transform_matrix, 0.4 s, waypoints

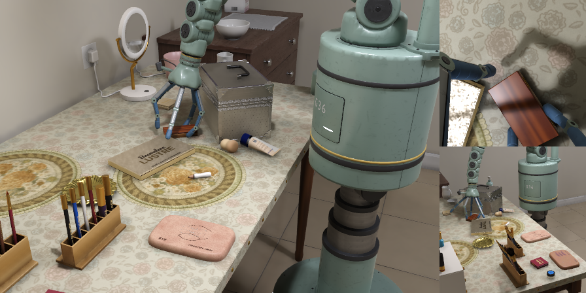R 430 -343 24, 28 0 -96, -95 12 -28, 84, tips 0 -45 192, 138 -45 165, 29 39 192, -30 41 192, -135 -44 169. Camera 782 927 623, -33 -83 -45, -93 36 1
matrix: -0.112 -0.954 0.278 0.430 -0.993 0.118 0.004 -0.343 -0.037 -0.276 -0.961 0.024; gripper: 0.084; thumb: 0.000 -0.045 0.192; index: 0.138 -0.045 0.165; middle: 0.029 0.039 0.192; ring: -0.030 0.041 0.192; little: -0.135 -0.044 0.169

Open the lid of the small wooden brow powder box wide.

matrix: -0.270 -0.929 0.253 0.449 -0.962 0.269 -0.040 -0.380 -0.030 -0.254 -0.967 0.022; gripper: 0.069; index: 0.138 -0.045 0.166; middle: 0.025 0.033 0.192; ring: -0.024 0.032 0.191; little: -0.140 -0.045 0.164
